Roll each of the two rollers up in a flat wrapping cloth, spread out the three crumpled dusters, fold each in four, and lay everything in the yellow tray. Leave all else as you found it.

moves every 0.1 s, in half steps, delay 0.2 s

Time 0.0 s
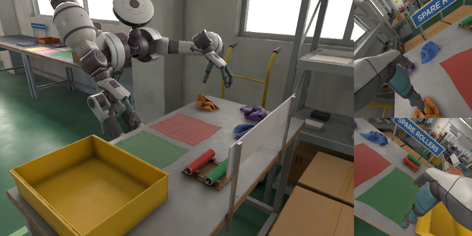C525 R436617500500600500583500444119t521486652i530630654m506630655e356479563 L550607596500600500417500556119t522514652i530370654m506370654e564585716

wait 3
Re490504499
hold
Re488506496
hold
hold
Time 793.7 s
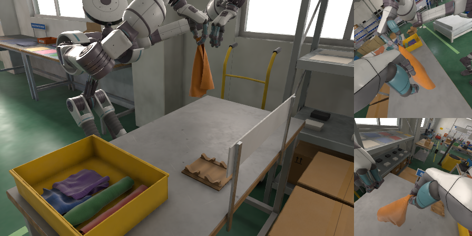C525 R522545559515596524584500445000t520549653i528564655m506559653e413558505 L548554601493600504554501584032t521468653i530416654m506415654e526536714

R505492505491500505500 L516510518503484505500
R501494504494500503500 L511506512503488505500e496500514
R502494502495500503500 L507502507502492502500e497494508
L502500502
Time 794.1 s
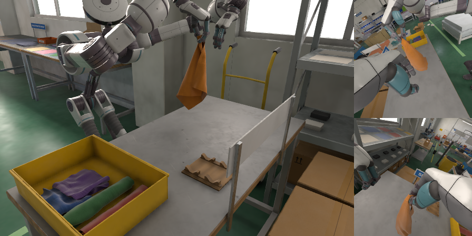C525 R523543561511598516584500445000t520549653i528564655m506559653e416553508 L551557605488599505543501590032t521468653i530416654m506415654e526539719

hold
hold
hold
hold
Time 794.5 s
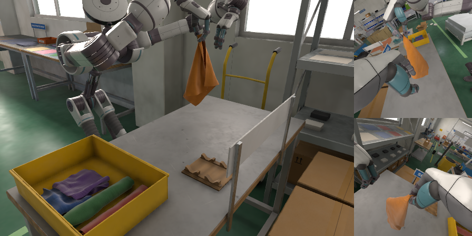C525 R523542561509598515584500445000t520549653i528564655m506559653e417551509 L552557606487599505540500592032t521468653i530416654m506415654e525538720

hold
hold
hold
hold
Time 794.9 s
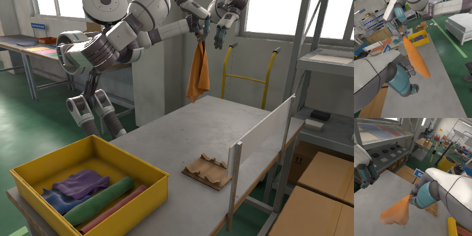C525 R523542561509598515584500445000t520549653i528564655m506559653e417551509 L552557606487599505540500592032t521468653i530416654m506415654e525538720

hold
hold
hold
hold
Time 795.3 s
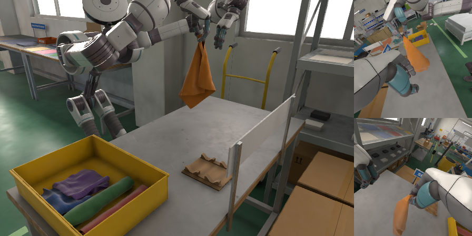C525 R523542561509598515584500445000t520549653i528564655m506559653e417551509 L552557606487599505540500592032t521468653i530416654m506415654e525538720

hold
hold
hold
hold
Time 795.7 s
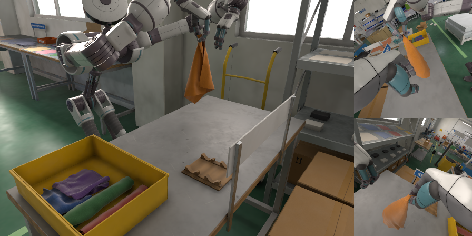C525 R523542561509598515584500445000t520549653i528564655m506559653e417551509 L552557606487599505540500592032t521468653i530416654m506415654e525538720

hold
hold
hold
hold
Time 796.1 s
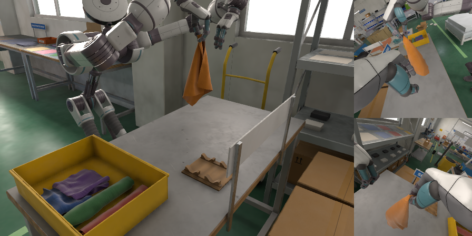C525 R523542561509598515584500445000t520549653i528564655m506559653e417551509 L552557606487599505540500592032t521468653i530416654m506415654e525538720

hold
hold
hold
hold
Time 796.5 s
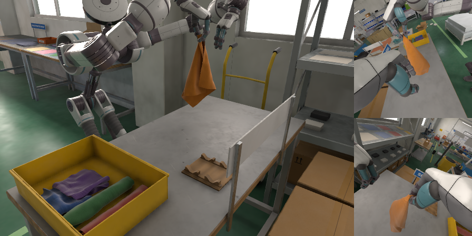C525 R523542561509598515584500445000t520549653i528564655m506559653e417551509 L552557606487599505540500592032t521468653i530416654m506415654e525538720

hold
hold
hold
hold
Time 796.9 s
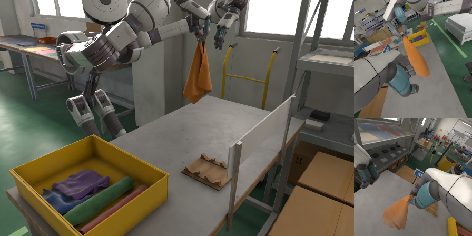C525 R523542561509598515584500445000t520549653i528564655m506559653e417551509 L552557606487599505540500592032t521468653i530416654m506415654e525538720

hold
hold
hold
hold
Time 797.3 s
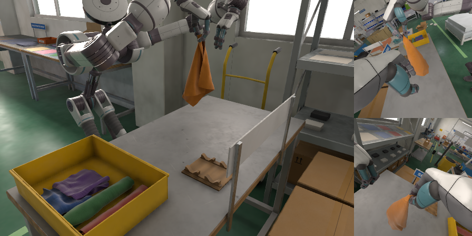C525 R523542561509598515584500445000t520549653i528564655m506559653e417551509 L552557606487599505540500592032t521468653i530416654m506415654e525538720

hold
hold
hold
hold
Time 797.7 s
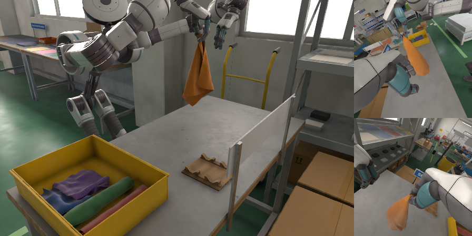C525 R523542561509598515584500445000t520549653i528564655m506559653e417551509 L552557606487599505540500592032t521468653i530416654m506415654e525538720

hold
hold
hold
hold
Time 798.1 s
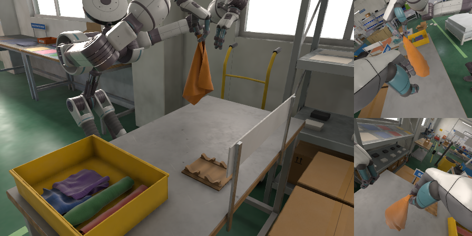C525 R523542561509598515584500445000t520549653i528564655m506559653e417551509 L552557606487599505540500592032t521468653i530416654m506415654e525538720

hold
hold
hold
hold
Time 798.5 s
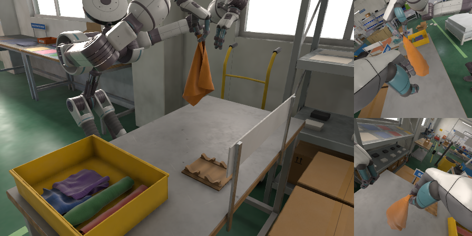C525 R523542561509598515584500445000t520549653i528564655m506559653e417551509 L552557606487599505540500592032t521468653i530416654m506415654e525538720

hold
hold
hold
hold
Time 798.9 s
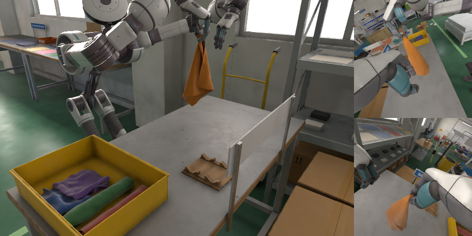C525 R523542561509598515584500445000t520549653i528564655m506559653e417551509 L552557606487599505540500592032t521468653i530416654m506415654e525538720

hold
hold
hold
hold
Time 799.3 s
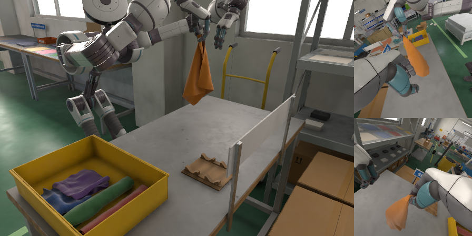C525 R523542561509598515584500445000t520549653i528564655m506559653e417551509 L552557606487599505540500592032t521468653i530416654m506415654e525538720

hold
hold
hold
hold
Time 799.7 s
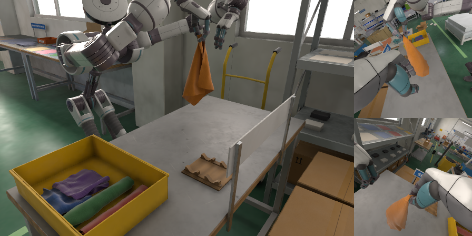C525 R523542561509598515584500445000t520549653i528564655m506559653e417551509 L552557606487599505540500592032t521468653i530416654m506415654e525538720

hold
hold
hold
hold
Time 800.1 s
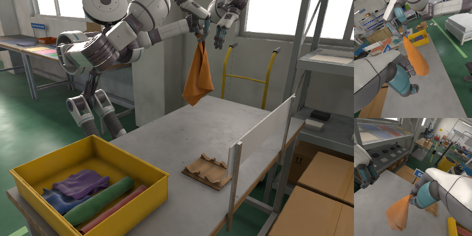C525 R523542561509598515584500445000t520549653i528564655m506559653e417551509 L552557606487599505540500592032t521468653i530416654m506415654e525538720

hold
hold
hold
hold
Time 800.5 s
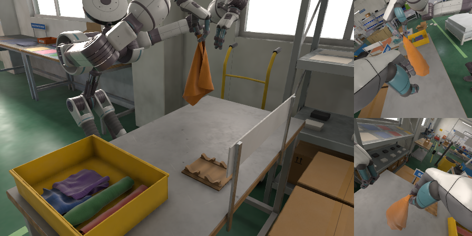C525 R523542561509598515584500445000t520549653i528564655m506559653e417551509 L552557606487599505540500592032t521468653i530416654m506415654e525538720

hold
hold
hold
hold
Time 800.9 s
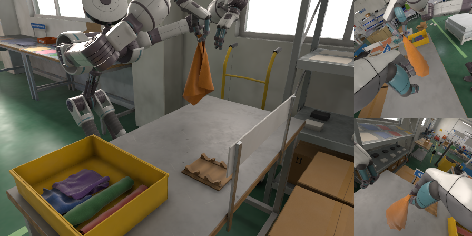C525 R523542561509598515584500445000t520549653i528564655m506559653e417551509 L552557606487599505540500592032t521468653i530416654m506415654e525538720

hold
hold
hold
hold
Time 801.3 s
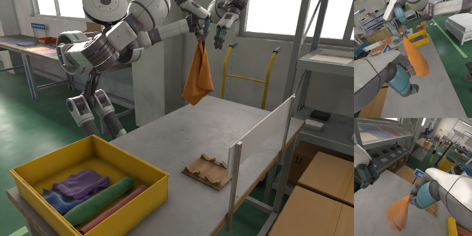C525 R523542561509598515584500445000t520549653i528564655m506559653e417551509 L552557606487599505540500592032t521468653i530416654m506415654e525538720

hold
hold
hold
R500502500500494500500
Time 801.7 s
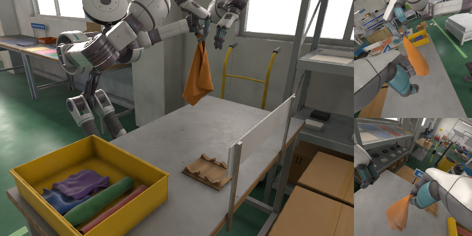C525 R523542561509598515584500445000t520549653i528564655m506559653e417551509 L552557606487599505540500592032t521468653i530416654m506415654e525538720

R500502498498488500500
R501504494498482502500
R501504494496478501500
R501504494496474501500
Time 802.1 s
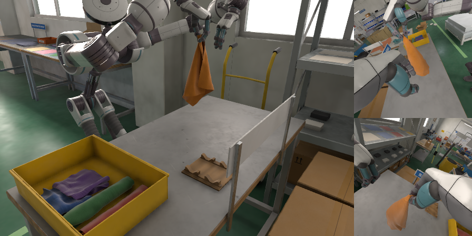C525 R523542561509599515585500448000t520549653i528564655m506559653e417552509 L552557606487599505540500592032t521468653i530416654m506415654e525538720

R503502494496472501500
R503504494496472501500e495506495
R501506494496472501500
R501504494496470501500
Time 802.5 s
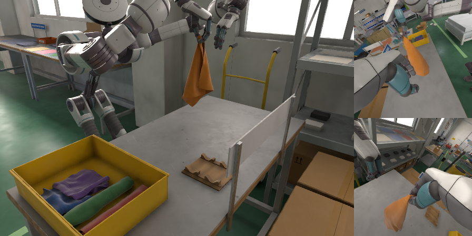C525 R523543559506599513593499462000t520549653i528564655m506559653e416554508 L552557606487599505540500592032t521468653i530416654m506415654e525538720

R501504494496470501500
R503504494496472501500
R503504494492474501500
R503500496488474498500
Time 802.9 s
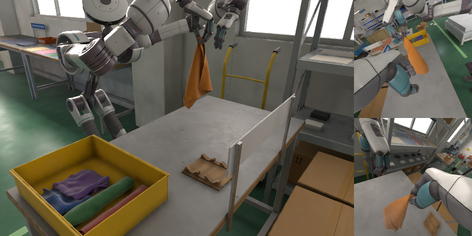C525 R523544558502600509599499485000t520549653i528564655m506560653e415556507 L552557606487599505540500592032t521468653i530416654m506415654e525538720

R500500498486474496500
R500500498484476496500
R501500496484476498500 L500500500
R501500496482476498500
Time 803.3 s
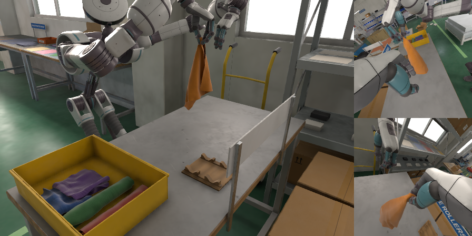C525 R524544557502600502600498504000t520549653i528563655m506560653e416557507 L552557606487599505540500592032t521468653i530416654m506415654e525538720

R501500496482476496500
R500500498484476496500e494492497
R500500498484476498500
R501500496484476498500
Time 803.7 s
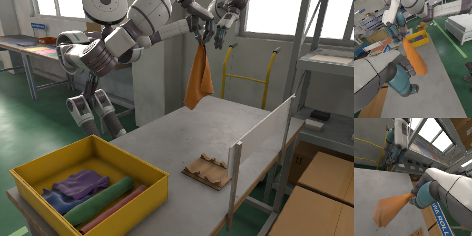C525 R524545555505599490598497522000t520549653i528563655m506560653e416556507 L552557606487599505540500592032t521468653i530416654m506415654e525538720

R501502496484476496500
R501502496484476496500
R501500496482476496500
R501500496483476494500
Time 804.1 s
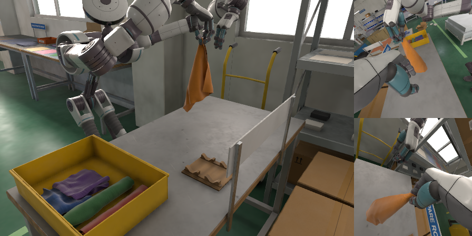C525 R524545554511597480592498539000t519549653i528563655m506560653e415555507 L552557606487599505540500592032t521468653i530416654m506415654e525538720

R499500496485478490500i500479491
R499502496486478488500
R499502494486478488500
R501502496486478488500
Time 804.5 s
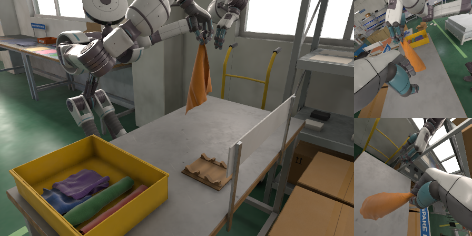C525 R525545553520594471584499554000t520549653i529563655m506560653e414557506 L552557606487599505540500592032t521468653i530416654m506415654e525538720

R501502496486478488500
R501502496486478486500
R499502496486478486500
R499504496486478488500
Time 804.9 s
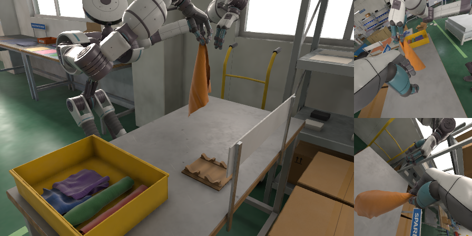C525 R525545552533588465574498567000t521549653i532561655m506560653e411560503 L552557606487599505540500592032t521468653i530416654m506415654e525538720

R501502496487478488500
R501502494489482488500
R501502496489484490500
R500502498491488493500
